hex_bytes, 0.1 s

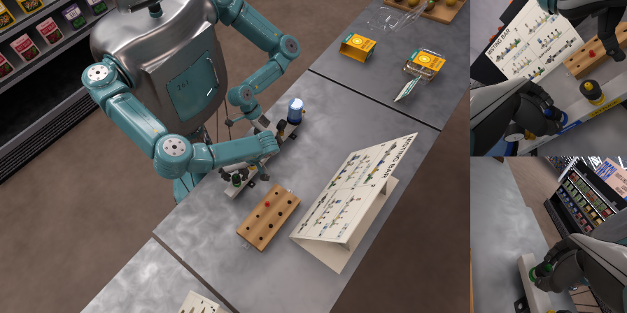R -83 957 500, 0 100 0, -100 0 9, 37, tips 15 21 125, 21 72 125, 5 73 125. L 32 957 636, 0 100 0, -85 0 52, 38, tips 15 -20 125, 21 -73 126, 4 -73 126. Base. Camera 1049, -8 85 52, 100 9 0

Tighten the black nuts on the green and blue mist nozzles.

8037FD7FF80280D808B3A8008268008007E78007FA7E0800800800800800800800B8F8017D4800800832800800827800800800800
